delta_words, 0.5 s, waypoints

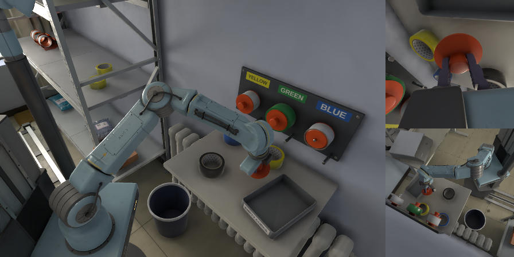R 248 642 590, 30 91 28, -67 41 -62, 29. Base. Camera 746, 0 63 77, 100 -1 0

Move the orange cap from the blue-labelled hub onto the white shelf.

R left 23 down 50 away 10 tipnear 14 tipleft 14 close 29 B500500500
